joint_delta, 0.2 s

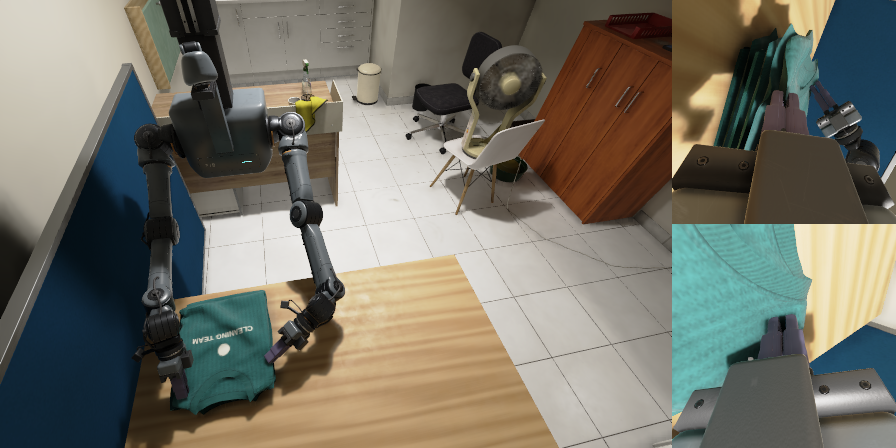R joints 57 -2 -12 41 -10 -63 -72, 815 -152 849, 57 4 -82, 82 6 58, 6. L joints 59 -1 41 21 -56 -52 54, 761 96 849, 44 -80 -41, 20 -36 91, 4. Torso joints 318. Base. Camera 1136 218 1838, -66 12 -75, 17 98 1

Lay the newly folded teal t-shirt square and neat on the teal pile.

R510500497481503513497502 L505501501489510502490501 B500500500
